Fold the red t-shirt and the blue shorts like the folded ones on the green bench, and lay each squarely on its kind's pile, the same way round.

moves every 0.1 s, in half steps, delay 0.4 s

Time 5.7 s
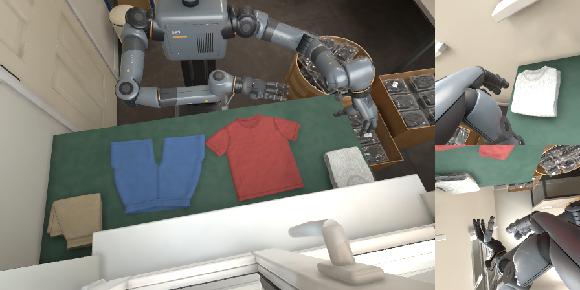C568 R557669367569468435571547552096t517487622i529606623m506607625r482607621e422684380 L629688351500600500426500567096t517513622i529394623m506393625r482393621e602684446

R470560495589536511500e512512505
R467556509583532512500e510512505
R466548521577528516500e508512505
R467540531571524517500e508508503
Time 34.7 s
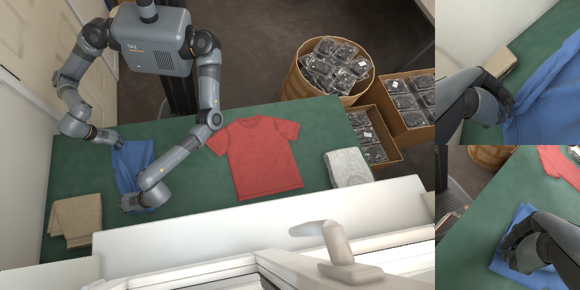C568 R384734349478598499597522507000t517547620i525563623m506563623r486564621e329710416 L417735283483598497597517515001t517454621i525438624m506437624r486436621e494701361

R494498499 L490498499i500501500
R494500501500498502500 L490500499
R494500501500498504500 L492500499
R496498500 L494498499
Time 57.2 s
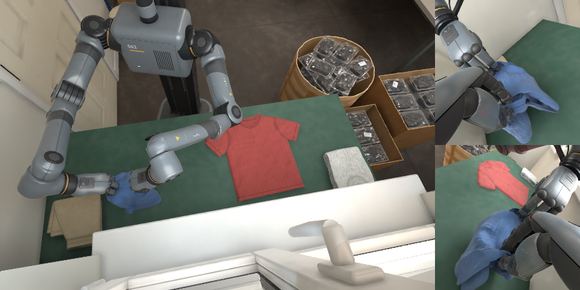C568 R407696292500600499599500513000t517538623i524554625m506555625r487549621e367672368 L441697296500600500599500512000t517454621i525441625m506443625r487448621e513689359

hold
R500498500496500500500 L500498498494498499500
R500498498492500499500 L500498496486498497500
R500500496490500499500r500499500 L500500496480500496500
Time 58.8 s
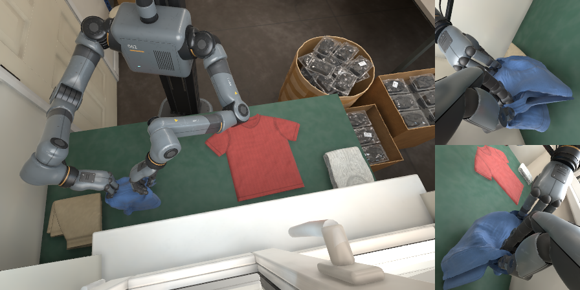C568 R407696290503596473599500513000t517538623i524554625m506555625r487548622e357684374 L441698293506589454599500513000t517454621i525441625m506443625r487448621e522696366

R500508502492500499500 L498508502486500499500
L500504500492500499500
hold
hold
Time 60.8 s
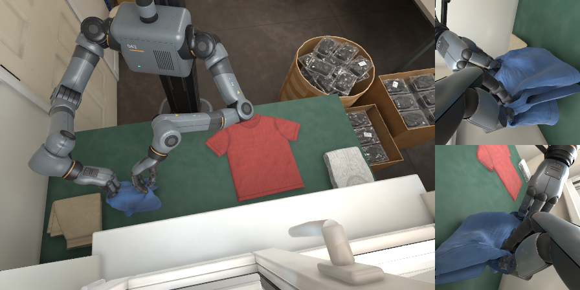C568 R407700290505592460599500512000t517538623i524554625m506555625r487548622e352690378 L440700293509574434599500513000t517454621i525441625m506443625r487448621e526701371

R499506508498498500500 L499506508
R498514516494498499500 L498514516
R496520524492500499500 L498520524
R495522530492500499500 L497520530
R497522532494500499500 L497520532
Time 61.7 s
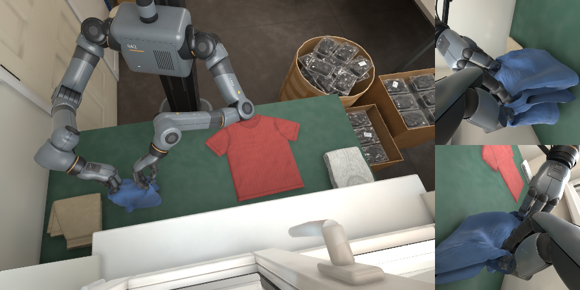C568 R406704295506589455599500513000t517538623i524554625m506555625r487548622e346697384 L440705299509574434599500513000t517454621i525441625m506443625r487448621e528705375

R496518536494500499500 L497518534
R496520536494500499500 L497518534502500500500
R497520534496500500500 L496520536504500500500
R497518534496500500500 L497518534504500500500
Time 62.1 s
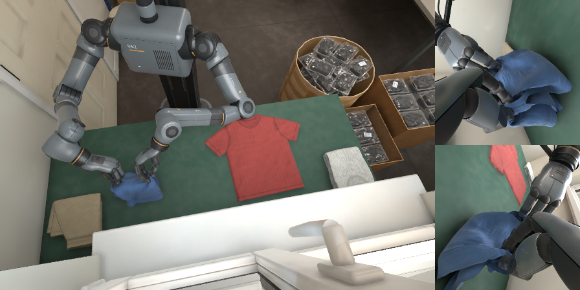C568 R405708303507587451599500513000t517538623i524554625m506555625r487548622e342703392 L439709307509574434599500513000t517454621i525441625m506443625r487448621e530708379

R497518532496500500500 L497518532504500500500
R497514526 L497514526
R498510520498500500500 L498510518502500498500
L499504510
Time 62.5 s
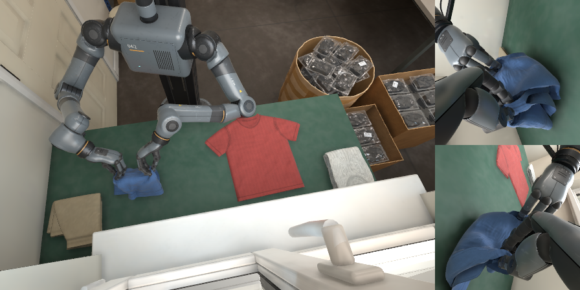C568 R405713310507585448599500513000t517538623i524554625m506555625r487548622e338708399 L438714314508575435599500513000t517454621i525441625m506444625r487448621e531711383

hold
hold
hold
hold
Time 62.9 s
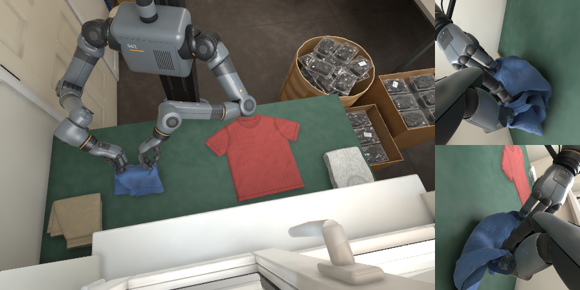C568 R404715315507584446599500513000t517538623i524554625m506555625r487548622e336710404 L438716319509577436599500513000t517454621i525441625m506444625r487448621e532712385

R499502510502500500500 L499502508504500502500
R498506518504500500500 L498506518508500503500
R497510526506500501500 L497508526512500501500
R497514532508500501500 L497512530514502501500
R497516534508500501500 L497514532516500502500
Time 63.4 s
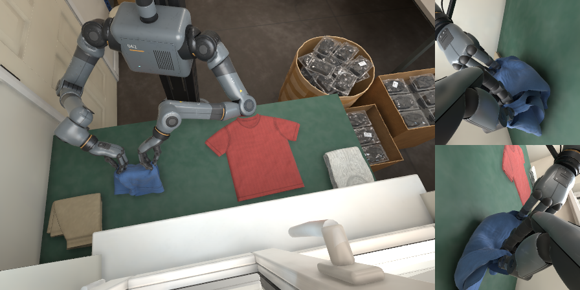C568 R404715315507584446599500513000t517538623i524554625m506555625r487548622e336710404 L438716320509577437599500513000t517454621i525441625m506444625r487448621e532712385

R497516532508500501500 L497516532516500502500
R497518532510500501500 L497518532516500504500
R497520532510500501500 L497518530516500504500
R497520530510500501500 L497520530516500502500
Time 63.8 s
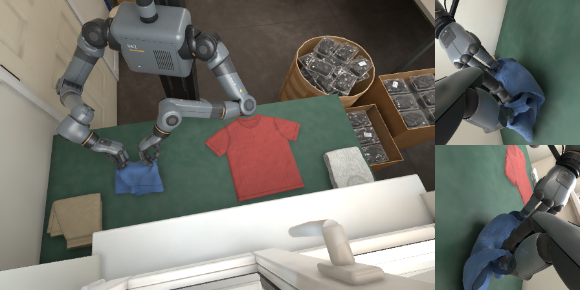C568 R403718321507586450599500513000t517538623i524554625m506555625r487548622e334712408 L437719325507583444599500512000t517454621i525441625m506444625r487448621e532713386

R497520530512500501500 L497522528514500501500
R497522528512500501500 L497524526514500501500
R497526526514500503500 L497524526516500502500
R496526524516500504500 L498526522518500502500
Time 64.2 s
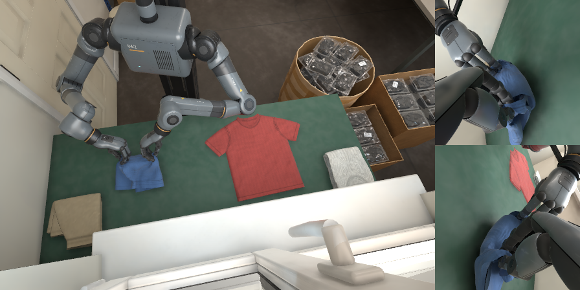C568 R403723328506590456599500513000t517538623i524554625m506555625r487548622e333713412 L436723333505589454599501513000t517454621i525441625m506444625r487448621e532715388

R496526520516500502500 L498526518518500502500
R499522514514500501500 L499522514514500501500
R499516510512500501500 L499516510510500501500
L499508506506500501500
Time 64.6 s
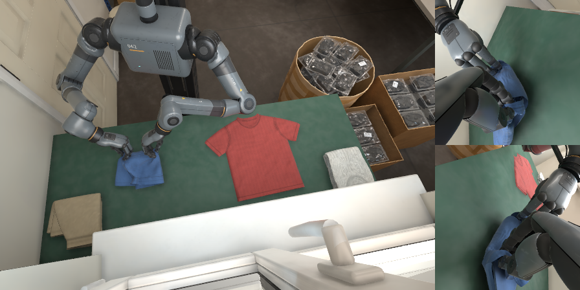C568 R402728335505594465599500513000t517538623i524554625m506555625r487548622e332713415 L435729339504594465599500513000t517454621i525441625m506444625r487448621e532717391

R500502502
hold
hold
hold
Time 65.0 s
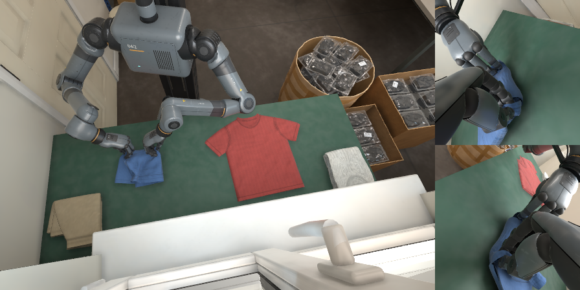C568 R402733338504597474599499513000t517538623i524554625m506555625r487548622e332713415 L435733342503596474599500513000t517454621i525441625m506444625r487448621e532717392

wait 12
R498500500t505532484i498480490m500489494r500501500 L502500500502500500500t504476487i498520492m500510495r500499501
R496500500502500502500t502516493i499493496m500498497r499508500 L504500500t502492496i499509496m500501498r499493501e498506504
R494500499506500503500t501495499i501509499m500510499r499515500 L506500501504500500500t500513502i501495500m500491500r499489500
R494500497506500501500t500485501i501515500m500513499r499516500 L506500499506500501500t500522503i501489500m500487500r499484500
R494500497506500501500t500482501i501516500m500514500 L506500499506500501500t500524503i501487500m500487500r499489500
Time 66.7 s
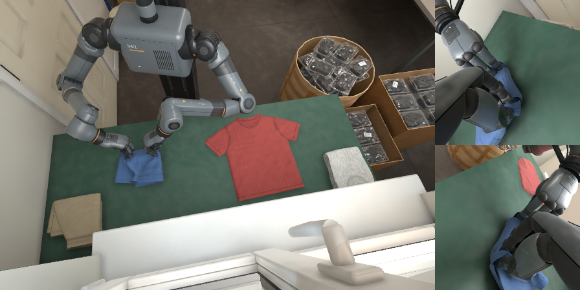C568 R402733338504597474599499513000t517538623i524554625m506555625r487548621e332713415 L435733342503597475599500513000t517454621i525441625m506444625r487448621e532717392

R494500499506500501500t500487501i501510500m500508500r499509500 L506500499506500501500t500514501i501492500m500493500r499492500
R494500499506500503500t500496500i500503500 L508502499506500501500t500505500m500498500
R492498497504500502500 L508500499506500501500
R494498497504500500500m500499500 Lt500499500
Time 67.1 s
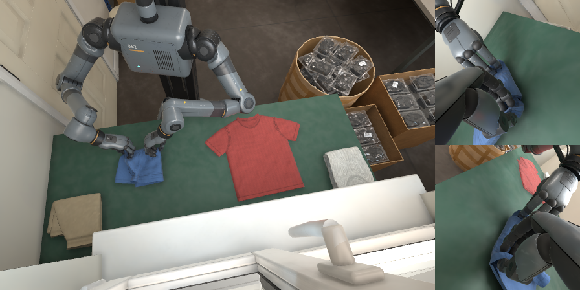C568 R400733337503598479599500513024t517527623i525567624m506567624r486565621e332713413 L436733342503598478599500513024t517472623i525433624m506432624r486433621e532718392

R496500500t500501500 L502500500502500500500
L502502500502500500500
hold
hold
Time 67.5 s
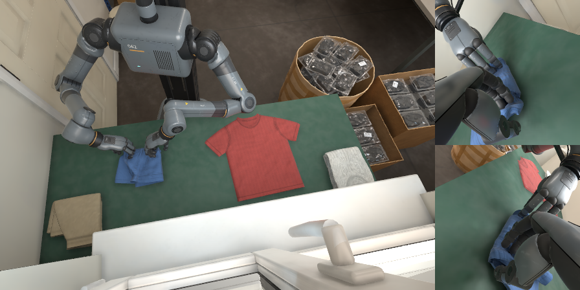C568 R399733337502598482599500513031t517523623i526571624m506571624r485570621e332712412 L438733342502598482599500513031t517477623i526430624m506430624r485430621e533717392

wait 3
R500496500 L500494500
R500484500e504488498 L500484500e500484500
R500470500e504470500 L500470500e500468502
R500456500e500458500 L500456500e500456500
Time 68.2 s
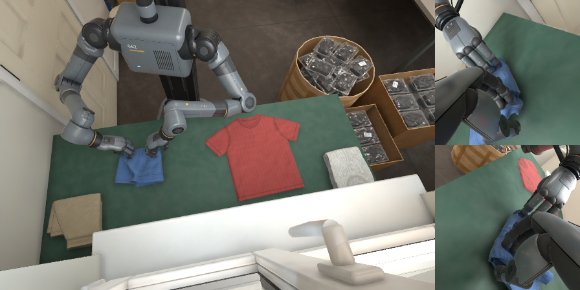C568 R399733337502598482599500513030t517523623i526571624m506570624r485570621e332712412 L438734342502599483599500513030t517476623i526430624m506430624r485430621e533717392

R500448502e498454496 L500448502e500454496
R500450500e498456496 L500448500e500456496
R500460500e500460498 L500458500e500460500
R500460500e500460500 L500462500e500460500
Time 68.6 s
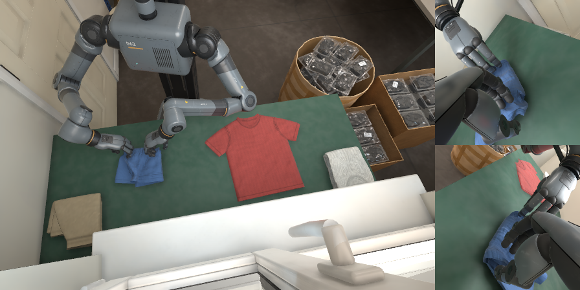C568 R399726337502598483599500513030t517523623i526570624m506570624r485570621e332706412 L438727342502599483599500513030t517476623i526430624m506430624r485430621e533711392

R502460500e500460500 L500462500e500460500
R500460500e500460500 L500460500e500460500
R500464500e500462500 L500462500e500462502
R500470500e502464502 L500470500e501464506
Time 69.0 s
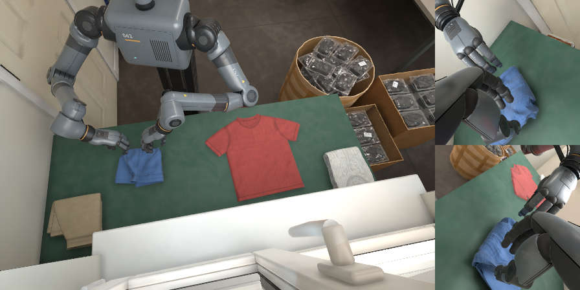C568 R399716337502598483599500513030t517523623i526570624m506570624r485570621e332697411 L438717342502599483599500513030t517476623i526430624m506430624r485430621e533702392

R500484500e502476504 L500484500e501476506
hold
hold
hold
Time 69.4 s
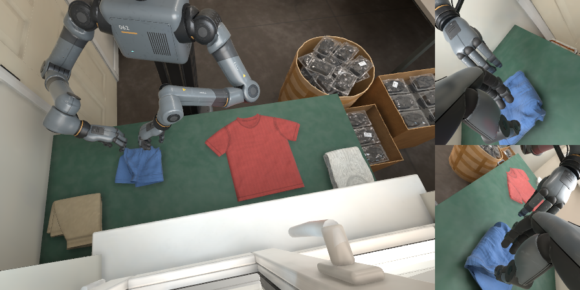C568 R399708337502598482599500513030t517523623i526570624m506570624r485570621e332688412 L438709342502598483599500513030t517476623i526430624m506430624r485430621e533694392

hold
hold
Le513484491
Le528460481
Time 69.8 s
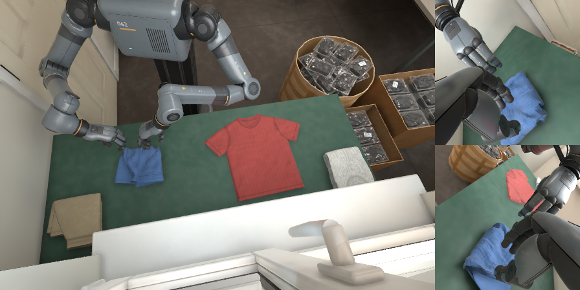C568 R399708337502598483599500513030t517523623i526570624m506570624r485570621e332687412 L438709342502599483599500513030t517476623i526430624m506430624r485430621e533692392

Le534448477
Le532444477
Le526450481
hold
hold
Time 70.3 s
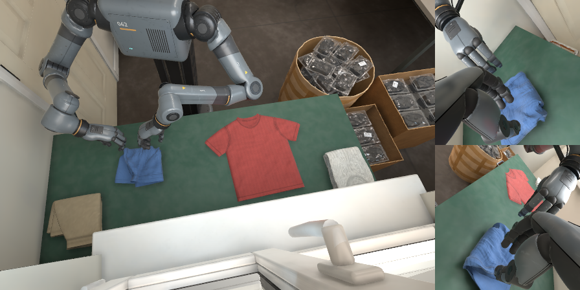C568 R399708337502598482599500513030t517523623i526570624m506570624r485570621e332687412 L438709342502598483599500513030t517476623i526430624m506430624r485430621e538685389

R500500500500508500500t500498500i500502500m500502500r500502500 L498500500500496502500t500502500i500498500m500498500r500498500
R498500500502516498500t500494500i501505500m500506500r499506500 L498500500500492502500t500507500i501493500m500493500r499493500
R498500502502522496500 L500500502502490502500
R498500502500528496500 L500500504504488504500
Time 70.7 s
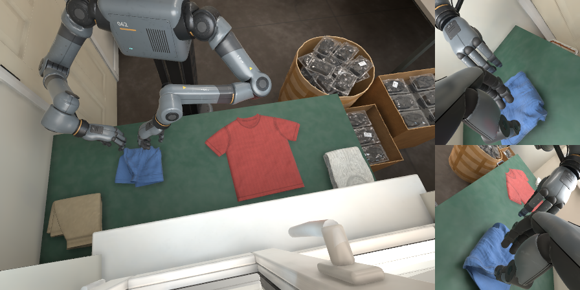C568 R399708337502598482599500513030t517523623i526570624m506570624r485570621e332687412 L438709342502599483599500513030t517476623i526430624m506430624r485430621e541679386

R498500502500530496500 L500500502502486504500
R498500500502530496500 L500500500502486504500
R498502500502530496500 L502502502502484504500
R500504500502530496500 L500502502502484504500
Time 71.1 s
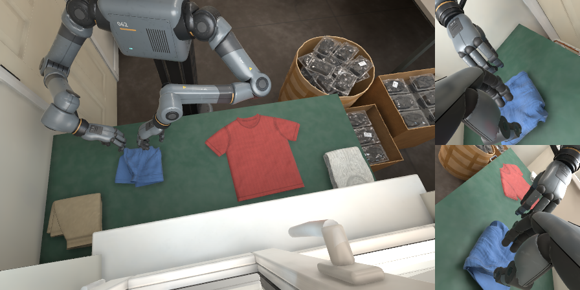C568 R398708337502599484600498500040t517519623i526575624m506575624r485575621e332689416 L438709342502599484598502519042t517482623i526423624m506424624r485424621e541681388

R500504500500530496500 L500504502502486504500
R500504500500530496500 L500504502502486502500
R498504502502530496500 L500504502502486502500
R498504502502530496500 L500504500502486504500
